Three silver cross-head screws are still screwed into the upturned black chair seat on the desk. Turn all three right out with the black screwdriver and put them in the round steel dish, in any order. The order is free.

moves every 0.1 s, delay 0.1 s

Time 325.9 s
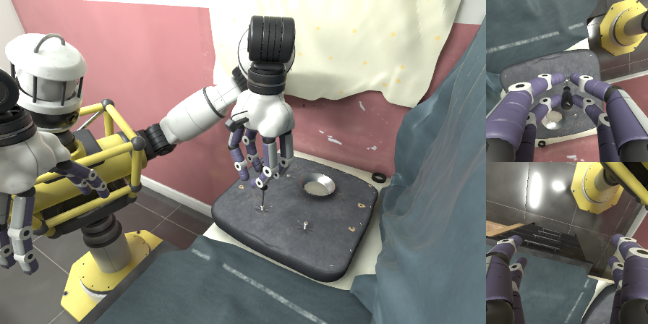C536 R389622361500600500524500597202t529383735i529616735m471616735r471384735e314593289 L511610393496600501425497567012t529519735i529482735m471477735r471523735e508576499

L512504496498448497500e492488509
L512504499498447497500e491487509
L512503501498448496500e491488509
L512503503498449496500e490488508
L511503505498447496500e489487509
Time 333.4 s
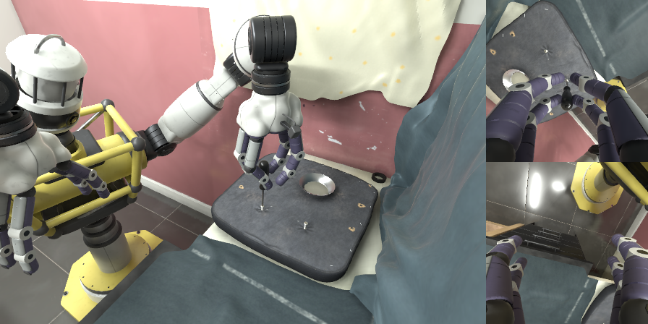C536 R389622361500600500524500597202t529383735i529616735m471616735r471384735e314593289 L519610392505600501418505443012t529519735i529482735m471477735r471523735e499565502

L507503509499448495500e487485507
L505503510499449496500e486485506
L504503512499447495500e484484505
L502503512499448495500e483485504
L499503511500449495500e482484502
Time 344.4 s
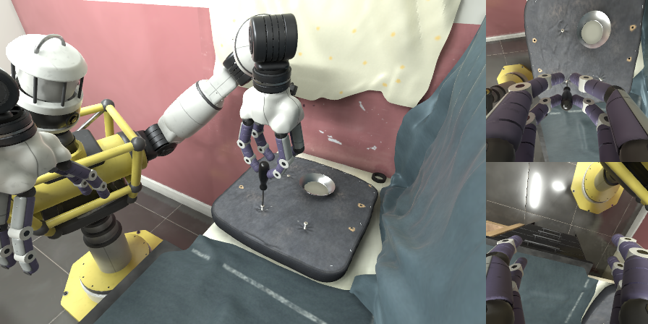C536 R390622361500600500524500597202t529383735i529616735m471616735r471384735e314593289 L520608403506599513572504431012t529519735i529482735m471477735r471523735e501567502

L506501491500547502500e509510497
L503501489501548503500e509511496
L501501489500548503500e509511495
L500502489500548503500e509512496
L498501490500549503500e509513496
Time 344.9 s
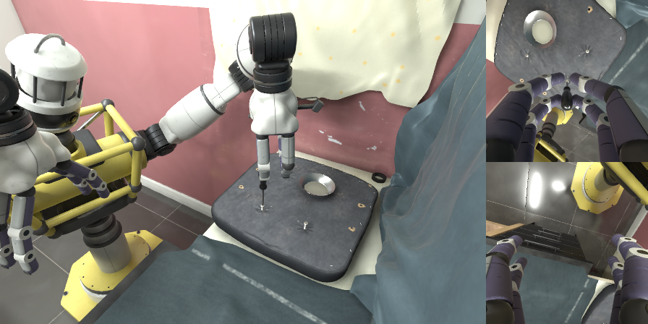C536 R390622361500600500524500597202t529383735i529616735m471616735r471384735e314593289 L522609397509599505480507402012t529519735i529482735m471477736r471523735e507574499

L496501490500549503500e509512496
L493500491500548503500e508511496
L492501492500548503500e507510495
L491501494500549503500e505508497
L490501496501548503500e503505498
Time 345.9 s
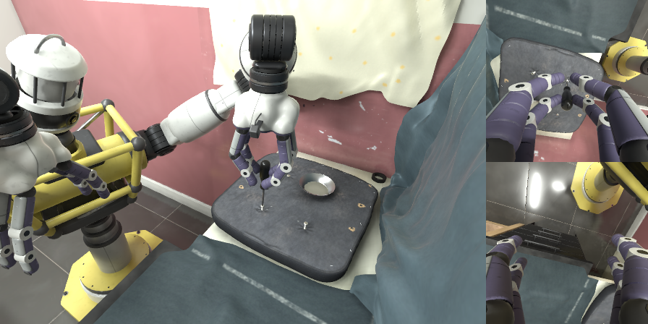C536 R390622361500600500524500597202t529383735i529616735m471616735r471384735e314593289 L512609392497600499413498549012t529519735i529482735m471477735r471523735e511580497

L492500506501539503500e496494503
L495501505501530502500e496495503
L500502501500507501500e496495504
L503504497500482499500
L506504495500463498500
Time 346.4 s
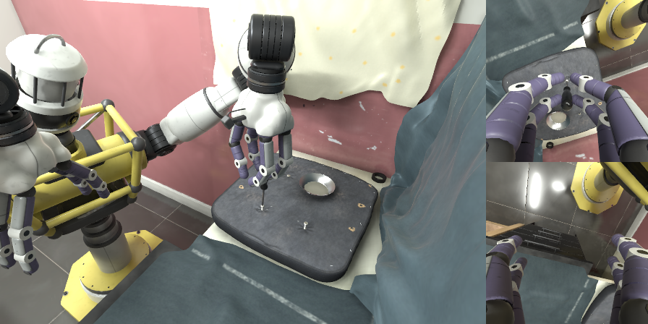C536 R389622361500600500524500597202t529383735i529616735m471616735r471384735e314593289 L510609393495600501436496576012t529519735i529482735m471477735r471523735e509578498

L509504494499453497500e493489507
L512504495499448497500e490486509
L512503497498448497500e491487509
L513503499498448497500e491488509
L512503502498447496500e490488509
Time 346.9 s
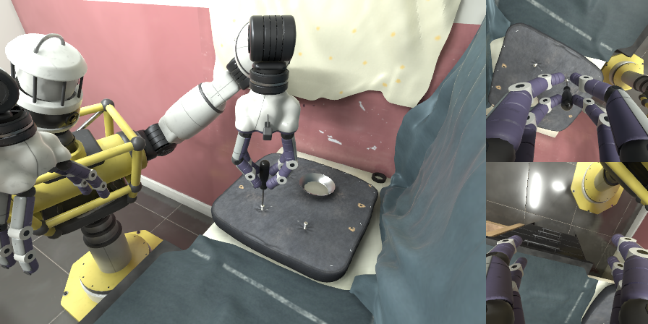C536 R390622361500600500524500597202t529383735i529616735m471616735r471384735e314593289 L516609391502600500401502489012t529519735i529482735m471477735r471523735e503569500

L511503504498447496500e489487509
L511503506498448496500e488486508
L510503508498448496500e487486508
L508503509499449495500e487486507
L506502511499447495500e485485505
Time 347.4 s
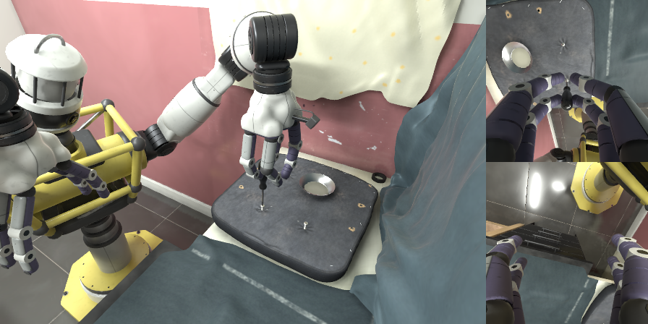C536 R389622361500600500524500597202t529383735i529616735m471616735r471384735e314593289 L522609395508600504454507411012t529519735i529482735m471477735r471523735e495561503

L504503511499448495500e484485505
L502503512499448495500e483484504
L499503512500448495500e481483502
L497503511500448496500e481484501
L495503510500447496500e479484499
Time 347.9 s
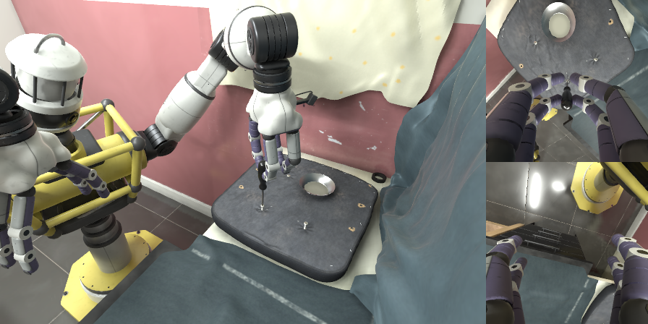C536 R389621361500600500524500597202t529383735i529616735m471616735r471384735e314593289 L522609401508599510539506408012t529519735i529482735m471477735r471523735e488554504

L493503509500447495500e478484498
L491503507500449495500e478484497
L491503505501451496500e479485495
L491503504501451497500e486491495
L490504501500451497500e494497497
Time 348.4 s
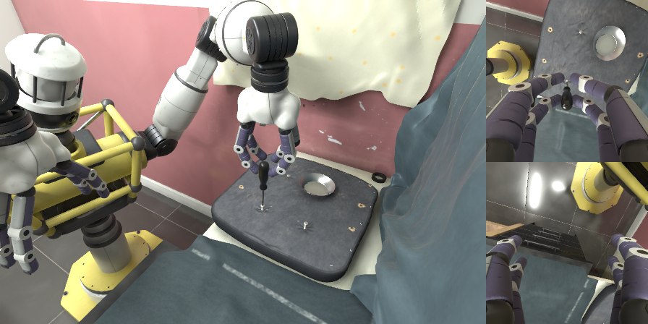C536 R389621361500600500524500597202t529383735i529616735m471616735r471384735e314593289 L517608405503599514598500479012t529519735i529482735m471477735r471523735e477546503

L490504499500452497500e500500499
L490504497501452497500e502501498
L491504496501452497500e502501497
L492504494501452497500e502502498
L494504492500452498500e502502498
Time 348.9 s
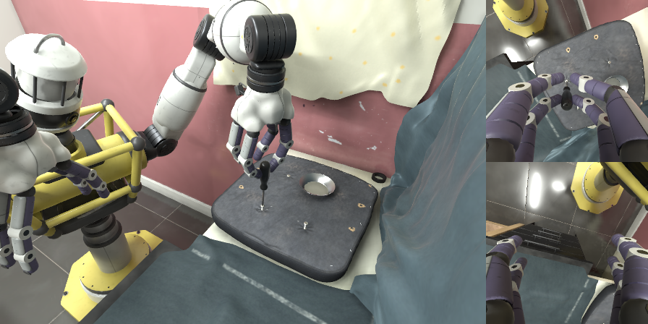C536 R389622361500600500524500597202t529383735i529616735m471616735r471384735e314593289 L511609403496599512571494570012t529519735i529482735m471477735r471523735e475545503

L495504491500453498500e503502498
L497504492500457499500e510506500
L498504493500465499500e518512502
L500504495500478500500e517512502
Le510507501
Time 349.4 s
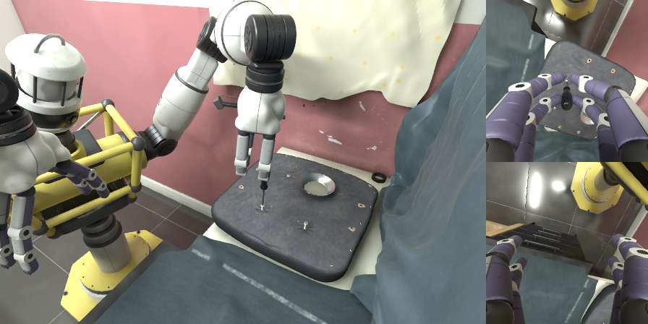C536 R390622361500600500524500597202t529383735i529616735m471616735r471384735e314593289 L509609399494600507511493599012t529519735i529482735m471477735r471523735e479548503

L500504500500498501500
hold
hold
L501501502501511502500e522517499
L502499505501524503500e538530499
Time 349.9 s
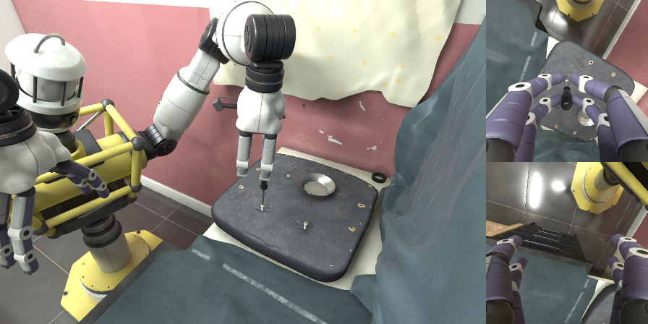C536 R389622361500600500524500597202t529383735i529616735m471616735r471384735e314593289 L508609399494600507512494599012t529519735i529482735m471477735r471523735e479548504

L506500508501536503500e534528499
L506499510501546504500e524521497
L507499509502550504500
L510501507502550504500
L509500505502547503500e510510496
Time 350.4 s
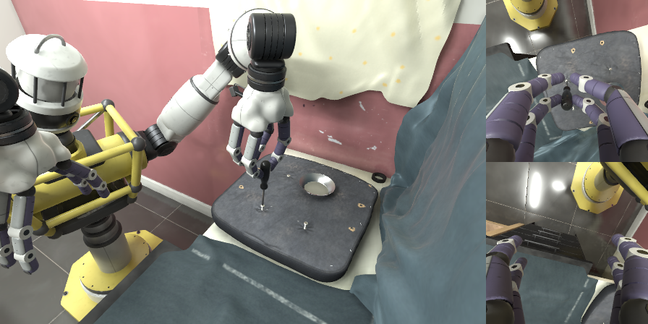C536 R390622361500600500524500597202t529383735i529616735m471616735r471384735e314593289 L512608404497599513584496553012t529519735i529482735m471477735r471523735e496562503

L509500504501542502500e505504497
L508499502501539502500e505505497
L510501500501540502500e505505497
L510501498501542502500e503504497
L509500498501544502500e503503498
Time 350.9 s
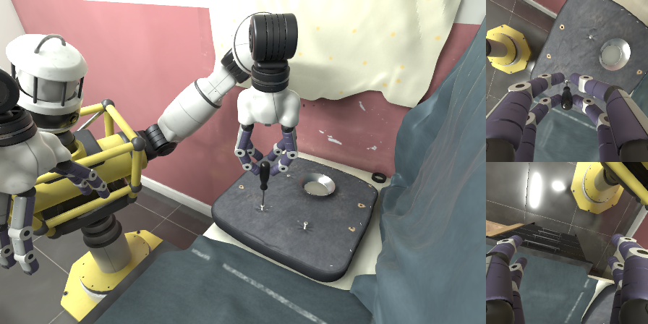C536 R390622361500600500524500597202t529383735i529616735m471616735r471384735e314593289 L517608405502599514599501484012t529519735i529482735m471477735r471523735e499565503

L509501496501545502500e505505498
L509501494501546502500e506507498
L507501492500547502500e508509498
L506501491500548503500e509511498
L505500491500548503500e509511497
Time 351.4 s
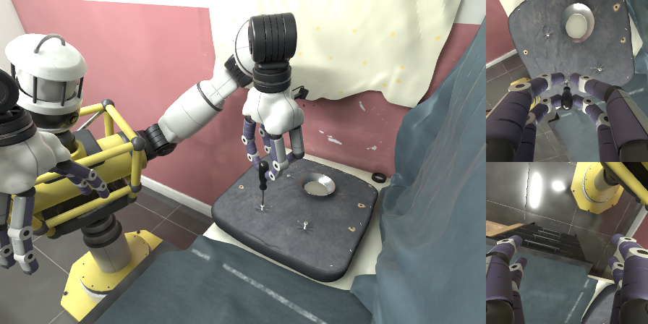C536 R390622361500600500524500597202t529383735i529616735m471616735r471384735e314593289 L522608401508599511550505413012t529519735i529482735m471477735r471523735e502569501

L502501489500548502500e509511496
L500501489500549502500e509511496
L498501489500549503500e509512496
L497501490500548503500e509512495
L495501491500548503500e509512495
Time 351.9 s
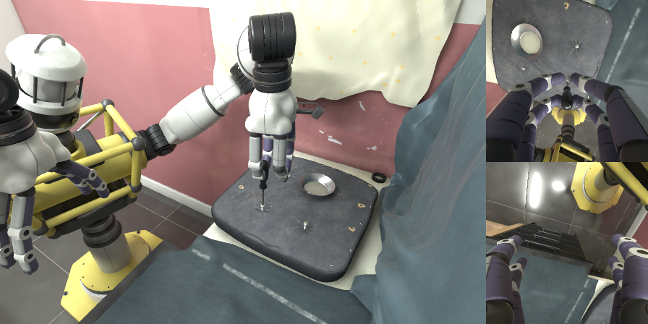C536 R390622361500600500524500597202t529383735i529616735m471616735r471384735e314593289 L522609395508600503451506413012t529519735i529482735m471477735r471523735e508576498

L493501492501547503500e507510495
L491501493501549503500e505508496
L490501494500549503500e504506497
L490501497500548504500e503505499
L489500499501549504500e501502499
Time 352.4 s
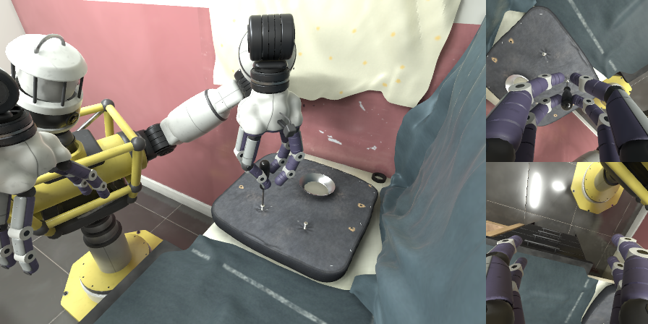C536 R390622361500600500524500597202t529383735i529616735m471616735r471384735e314593289 L517609391503600498401502487012t529519735i529482735m471477735r471523735e511581497

L489500501501549503500e500500500
L489500503501547503500e498497502
L490500505501547504500e496494503
L492500505501542504500e496494503
L494501505500534503500e497495503
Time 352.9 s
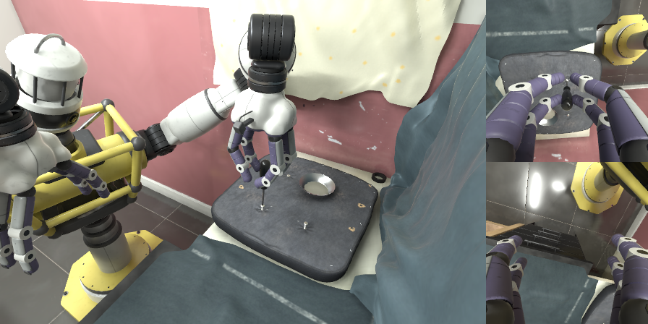C536 R390622361500600500524500597202t529383735i529616735m471616735r471384735e314593289 L511609393496600500423497564012t529519735i529482735m471477735r471523735e510579497

L497502503500517501500e496494504
L501503499500492500500
L506504495500470499500
L509504494500455498500e493490505
L511504494499448497500e491487507
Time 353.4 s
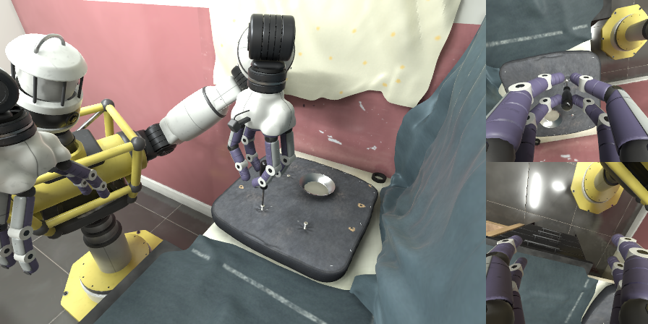C536 R389622361500600500524500597202t529383735i529616735m471616735r471384735e314593289 L512609392497600500415497552012t529519735i529482735m471477735r471523735e507575499

L512504496499447496500e490487509
L513503499498447496500e490487509
L512503501498448496500e490488509
L512503503498447496500e489487509
L511503505498447496500e489486509
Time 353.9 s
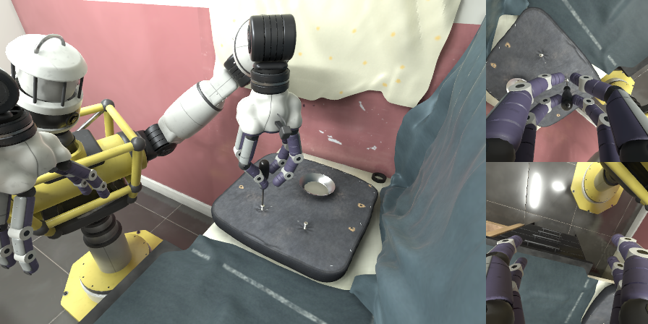C536 R389622361500600500524500597202t529383735i529616735m471616735r471384735e314593289 L518609392504600500409504458012t529519735i529482735m471477735r471523735e500567501

L510503507498448496500e488486508
L509503509498447495500e486485508
L507503510499447495500e485485506
L505503511499448495500e485485505
L503502512499448495500e483485504
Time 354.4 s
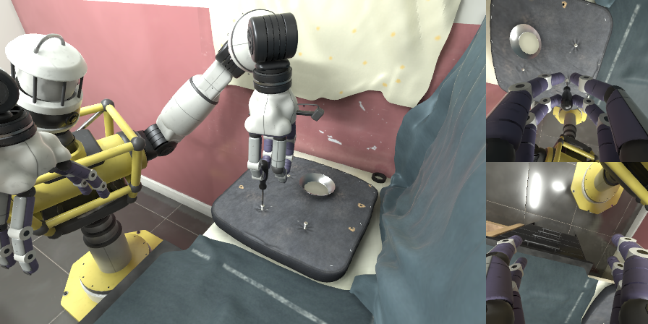C536 R389622361500600500524500597202t529383735i529616735m471616735r471384735e314593289 L522609396508600505475507403012t529519735i529482735m471477735r471523735e494560503

L500503512499448495500e482484503
L498503512500447496500e481484502
L496503511500449496500e480484500
L494503509500448495500e479484498
L492503508501448495500e478484496
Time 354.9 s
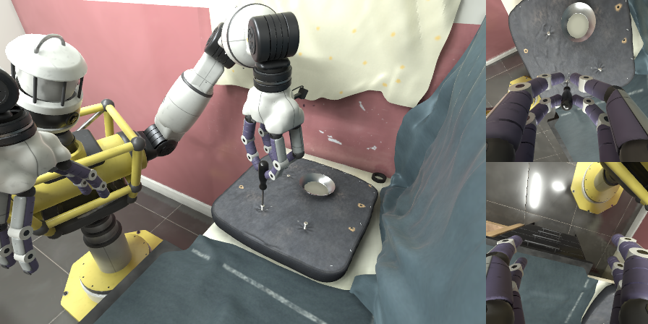C536 R389622361500600500524500597202t529383735i529616735m471616735r471384735e314593289 L520608403506599512574504432012t529519735i529482735m471477735r471523735e482550504

L491503506501450496500e477484495
L491503504500452496500e483489496
L490503502500451496500e492495497
L490504500501451497500e499499498
L490504498501452497500e501500497
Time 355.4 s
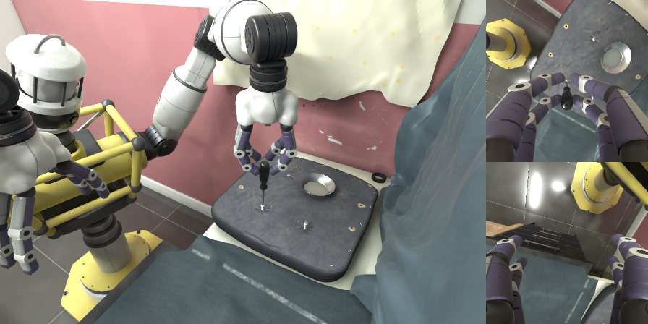C536 R389622361500600500524500597202t529383735i529616735m471616735r471384735e314593289 L514608405500599514598498518012t529519735i529482735m471477735r471523735e475545503

L491504496500452497500e502501498
L492504494500451497500e502502498
L493504493500453498500e502502497
L494504492500453498500e503502497
L496504491500455498500e507504499
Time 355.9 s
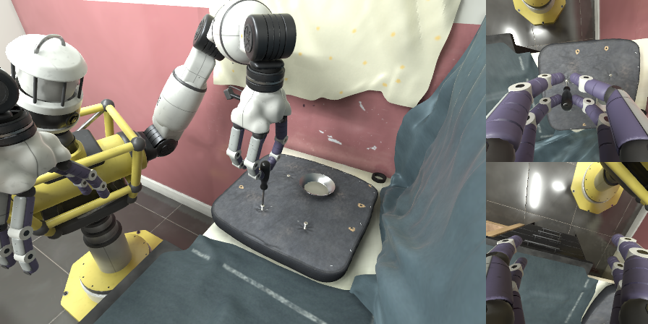C536 R389622361500600500524500597202t529383735i529616735m471616735r471384735e314593289 L510608402495599511556494583012t529519735i529482735m471477735r471523735e475545502

L498504492500462499500e515509501
L500504494500473500500e519512502
L501504497500487501500e513509501
L500503499500495501500e507505501
hold
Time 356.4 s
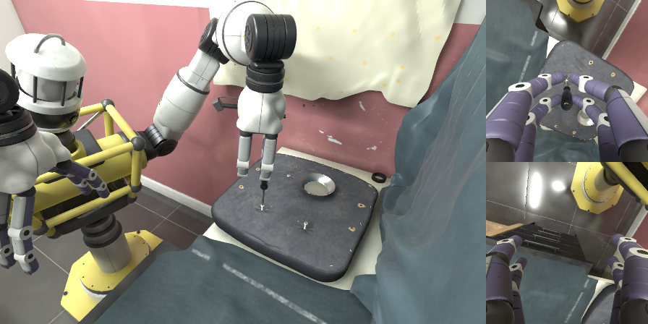C536 R389622361500600500524500597202t529383735i529616735m471616735r471384735e314593289 L509609398494600507509493599012t529519735i529482735m471477735r471523735e479548503

L501504501
L501503501501504501500e509507500
L501501503501515502500e526520500
L503500506501528503500e535528500
L506499509501539504500e529525499
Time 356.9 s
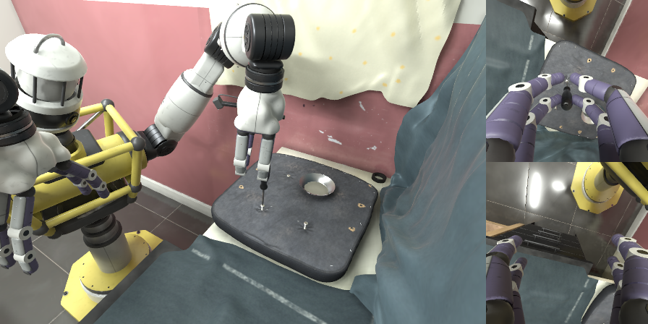C536 R390622361500600500524500597202t529383735i529616735m471616735r471384735e313593289 L509608400494599509531493595012t529519735i529482735m471477735r471523735e488554504

L506499510501547504500
L507500509502549504500
L509500507502549503500
L510501504502545503500e507508496
L509501503502541502500e504504496
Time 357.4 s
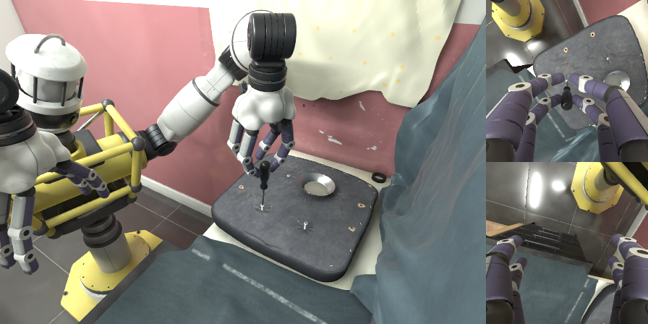C536 R390622361500600500524500597202t529383735i529616735m471616735r471384735e314593289 L513608404498599513591497541012t529519735i529482735m471477735r471523735e497563503

L508500502501539502500e505505497
L510501500501540502500e504504498
L510500498501543502500e503503498
L509500497501544502500e503504498
L509501495501545502500e505506498
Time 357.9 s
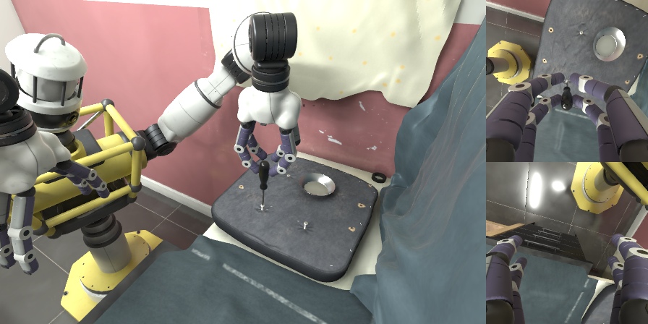C536 R389621361500600500524500597202t529383735i529616735m471616735r471384735e314593289 L518608404504599514589502455012t529519735i529482735m471477735r471523735e500566502

L509501493501546502500e507508498
L507500492500547502500e508509498
L506501491500547503500e509511498
L504502490500547503500e509511497
L502501489500548502500e509511496
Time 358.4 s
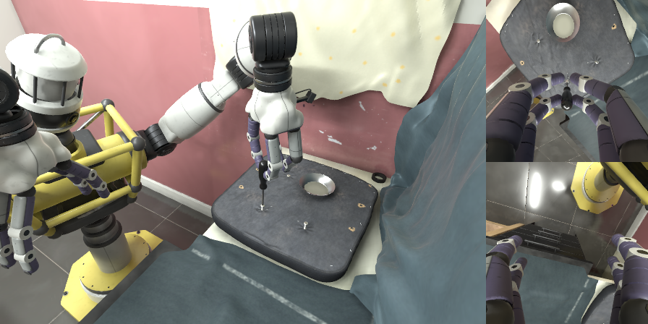C536 R390622361500600500524500597202t529383735i529616735m471616735r471384735e314593289 L523608399508599508519507402012t529519735i529482735m471477735r471523735e504571500

L499501489500549502500e509512496
L498501489500550503500e509512496
L496501490501549503500e509513495
L494501492500548503500e508511496
L492501492500548503500e507510497
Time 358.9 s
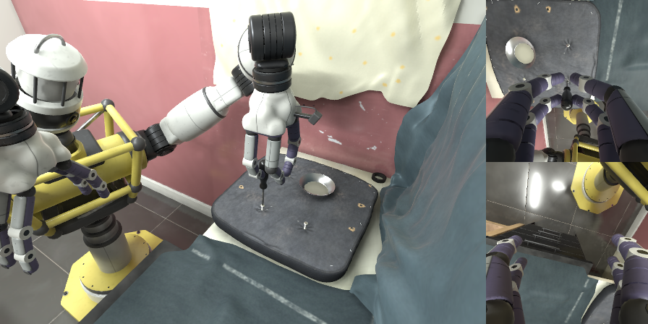C536 R389621361500600500524500597202t529383735i529616735m471616735r471384735e314593289 L521609393507600501432506427012t529519735i529482735m471477735r471523735e509578498

L491501494500548503500e505507498
L490501495501548503500e503505498
L489500497501549504500e502504497
L489500499501548504500e501502498
L489500502501547503500e499499501
